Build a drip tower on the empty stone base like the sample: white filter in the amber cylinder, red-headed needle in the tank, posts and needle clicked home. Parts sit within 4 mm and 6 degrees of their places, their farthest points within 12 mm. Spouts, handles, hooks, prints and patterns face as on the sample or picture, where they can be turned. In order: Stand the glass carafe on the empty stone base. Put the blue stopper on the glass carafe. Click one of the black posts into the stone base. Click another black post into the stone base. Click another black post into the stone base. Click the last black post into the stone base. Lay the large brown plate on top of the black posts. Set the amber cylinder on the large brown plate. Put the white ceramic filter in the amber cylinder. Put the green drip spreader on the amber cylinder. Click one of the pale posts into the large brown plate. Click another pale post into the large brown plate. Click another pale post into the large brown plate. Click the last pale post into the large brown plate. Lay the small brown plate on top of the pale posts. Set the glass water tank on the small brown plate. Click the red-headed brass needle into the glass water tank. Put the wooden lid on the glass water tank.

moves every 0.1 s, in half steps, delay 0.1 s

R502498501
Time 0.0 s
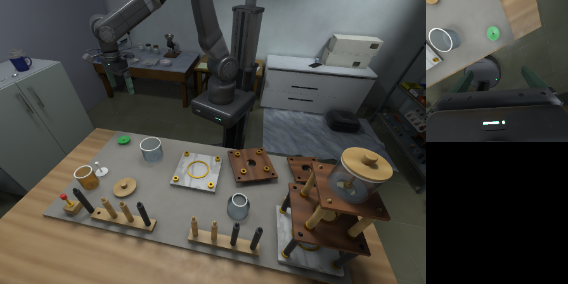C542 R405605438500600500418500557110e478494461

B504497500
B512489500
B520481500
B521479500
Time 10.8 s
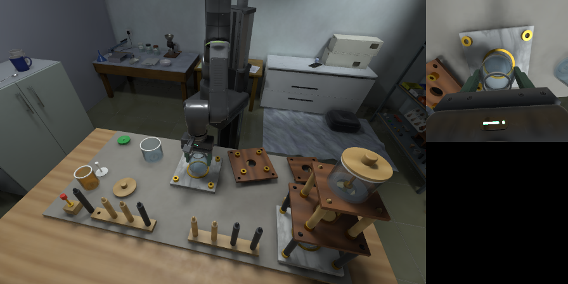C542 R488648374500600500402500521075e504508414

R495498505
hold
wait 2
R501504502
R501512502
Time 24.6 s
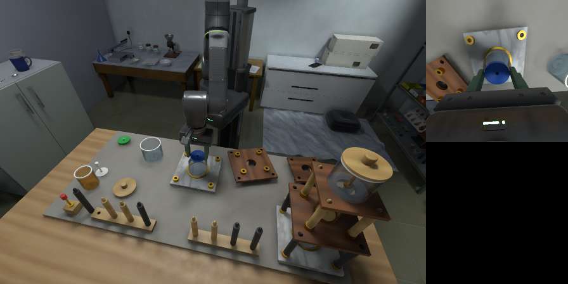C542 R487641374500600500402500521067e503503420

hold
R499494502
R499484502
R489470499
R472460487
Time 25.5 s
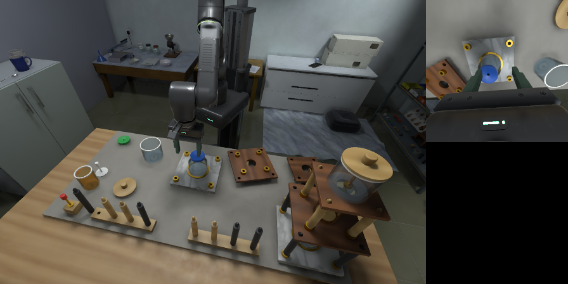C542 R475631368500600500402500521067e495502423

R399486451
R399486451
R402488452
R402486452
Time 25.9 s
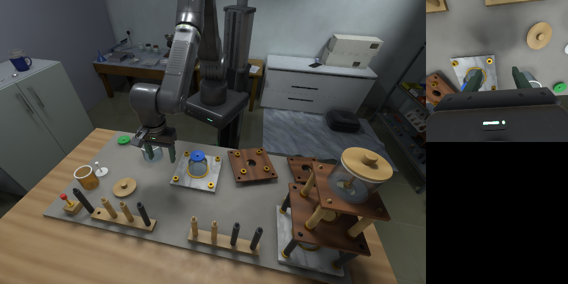C542 R453628357500600500402500520067e485508416

R402486452
R399486451
R401486450
R401486450
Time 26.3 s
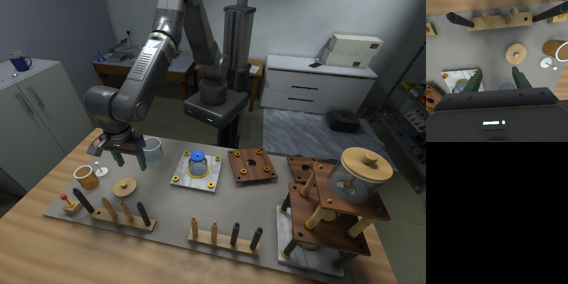C542 R432625346500600500402500520067e473517409

R402486452
R402488452
R407492455
R420498460
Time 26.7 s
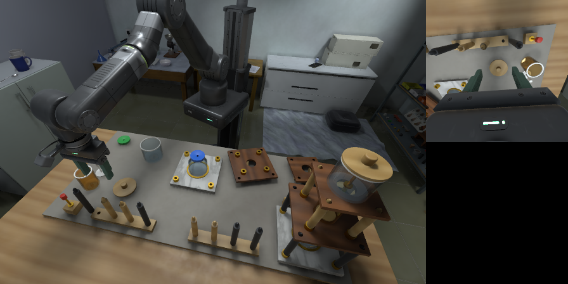C542 R413623336500600500402500520067e465527403

R440506469
R464514483
R484516494
R496508499
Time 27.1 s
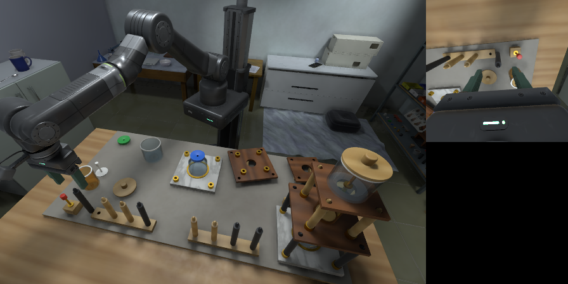C542 R399625329500600500402500521067e456540397

hold
hold
R502506501500500500467
R504514501
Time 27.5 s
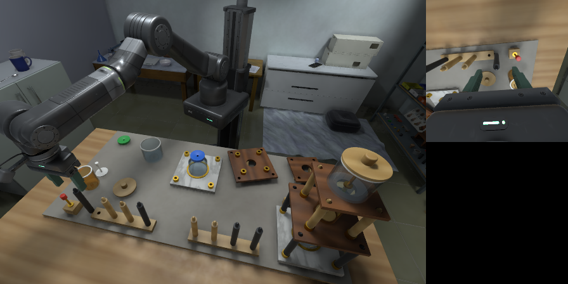C542 R399626329500600500402500521067e456541397

R504528501
R502538501
R500548500
R501550502
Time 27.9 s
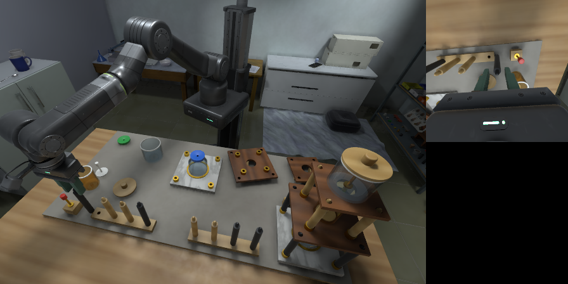C542 R399634329500600500402500521034e455544396

R501552502
R501548502
R501540502
R501532502
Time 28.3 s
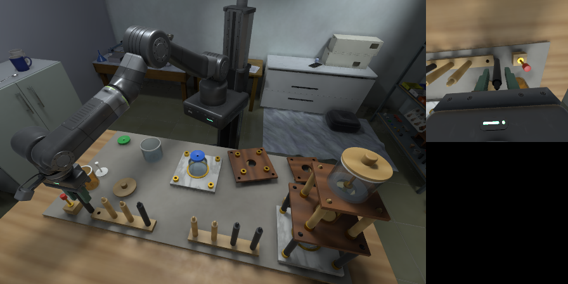C542 R399645329500600500402500521034e454549394

R501522502
R502514501
R502508501
hold
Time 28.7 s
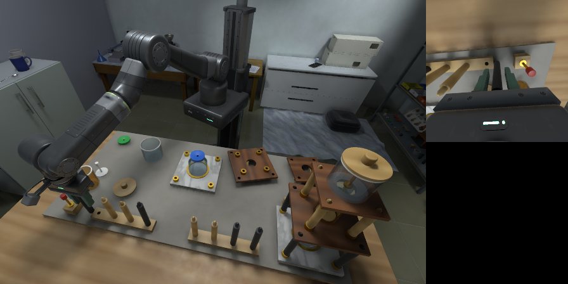C542 R399648329500600500402500521034e454551393

R501498502
hold
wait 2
R501498502500500500466
hold
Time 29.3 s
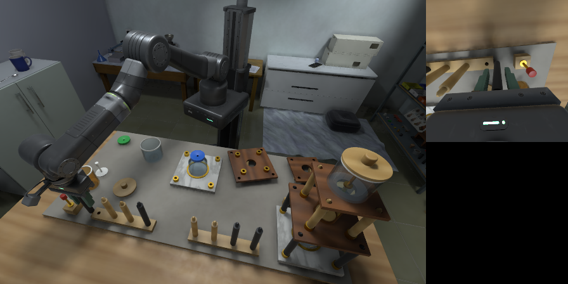C542 R399648329500600500402500521034e454551393

hold
hold
hold
hold
R501492502
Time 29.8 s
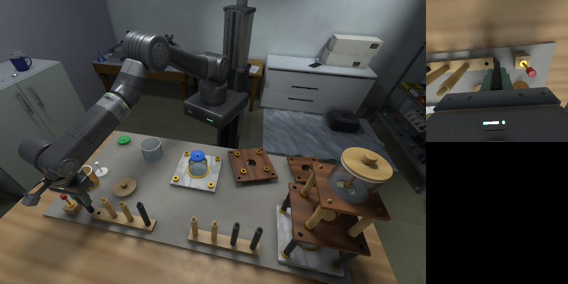C542 R399648329500600500402500521017e454551393

R501482502
R505468505
R511456509
R525454524
